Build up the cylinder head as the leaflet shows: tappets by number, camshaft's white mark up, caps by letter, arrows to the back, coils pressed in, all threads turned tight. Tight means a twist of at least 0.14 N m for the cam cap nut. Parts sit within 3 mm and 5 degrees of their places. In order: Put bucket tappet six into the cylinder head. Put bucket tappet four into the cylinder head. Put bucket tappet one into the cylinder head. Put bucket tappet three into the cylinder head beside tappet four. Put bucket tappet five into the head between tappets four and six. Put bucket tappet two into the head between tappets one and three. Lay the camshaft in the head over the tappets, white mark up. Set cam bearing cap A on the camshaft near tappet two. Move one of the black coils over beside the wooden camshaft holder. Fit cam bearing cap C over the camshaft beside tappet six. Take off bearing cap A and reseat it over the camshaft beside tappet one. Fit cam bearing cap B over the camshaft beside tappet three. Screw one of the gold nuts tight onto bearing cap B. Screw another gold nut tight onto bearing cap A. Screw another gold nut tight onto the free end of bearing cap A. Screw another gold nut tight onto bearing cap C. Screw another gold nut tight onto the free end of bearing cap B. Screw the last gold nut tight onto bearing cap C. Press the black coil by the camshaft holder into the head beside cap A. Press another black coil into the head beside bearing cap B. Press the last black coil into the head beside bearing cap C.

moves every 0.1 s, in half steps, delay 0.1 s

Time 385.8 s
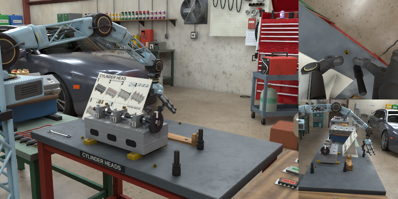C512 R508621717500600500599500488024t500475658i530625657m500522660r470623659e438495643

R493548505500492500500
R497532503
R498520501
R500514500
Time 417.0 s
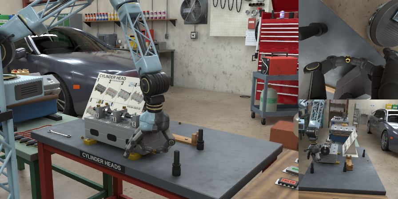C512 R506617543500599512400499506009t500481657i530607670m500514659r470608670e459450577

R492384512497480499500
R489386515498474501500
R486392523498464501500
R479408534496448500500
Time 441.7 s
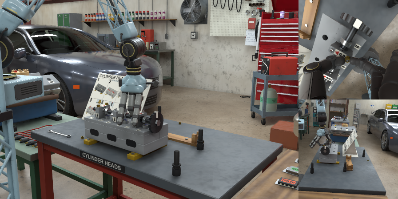C512 R487587574502600509476510404009t500480658i530624658m500513659r470624657e427418577

Rt500523484i500492506m500466472r500492507
Rt500523486i500492506m500464471r500492506
R500502500500504500500i500492506r500492506
R500502500500518500500i500492505r500492505
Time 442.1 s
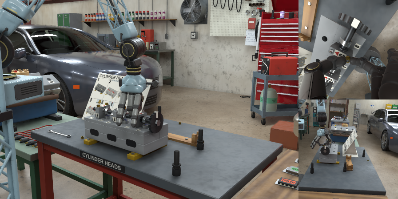C512 R487587575502600509473509404007t500483656i530615665m500513660r470615665e427418577

R498504501502532499500i500492505m500463469r500492505
R498504501502538499500i500492505r500492505
R498504501501540502500i500492505r500492505
R496504502501540502500i500492505
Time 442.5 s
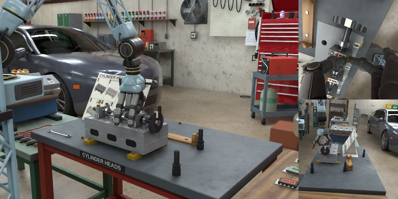C512 R487587575504600508459510409007t500483657i530607670m500514660r470607670e425418580

R496506502503540501500
R496506502502542499500
R496506502500542500500
R497506503500540500500
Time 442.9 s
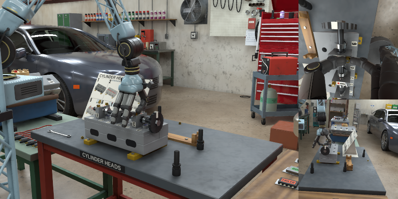C512 R487587574507600507432510427008t500483657i530598675m500514660r470600675e424418584

R497506503501538502500
R497506503501538502500
R498506505500540500500
R498506505500540500500
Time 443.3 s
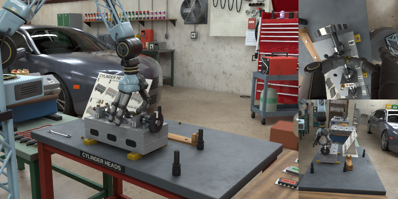C512 R487587574508600505414510450006t500483657i530598676m500513660r470600675e423419589

R497506503500536500500
R497506503500522500500
R499506503500510500500
hold
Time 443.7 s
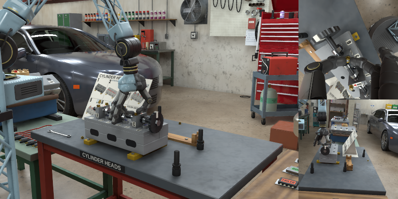C512 R487587575509600503405510470006t500483657i530598676m500513660r470600675e421420595

hold
Rt500517490i500501499m500470477
Rt500506497i500500499m500488494
R499506503t500499500i500500501m500499500
Ri500500501m500501500
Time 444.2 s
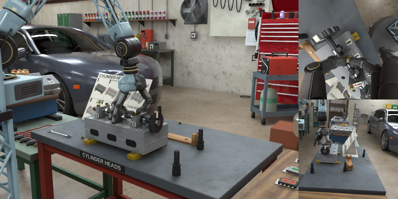C512 R487587575509600503405510472007t500483657i530598675m500513660r470600675e421421595

Rt500499500
Rt500499500i500498500m500501500
Rt500497500i500498500m500503500
Rt500494501i500510494m500507501r500508495
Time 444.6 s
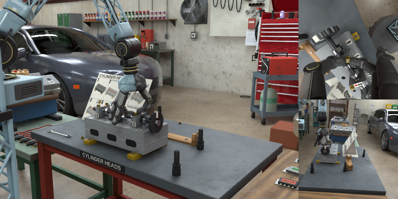C512 R487587575509600503404510472010t500481657i530594678m500514660r470600675e421421595

Rt500494501i500520488m500508501r500514491
Ri500529481m500508501r500518487
R498500501t500500501m500507502r500514490
R498498501i500513491r500512491
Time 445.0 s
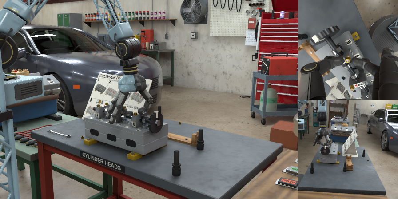C512 R487587575509600503404510473021t500476657i530611668m500520659r470614665e421421595

R500496500t500502500m500501501
R500496500i500505495m500498500r500504496
Ri500506495m500497500
hold
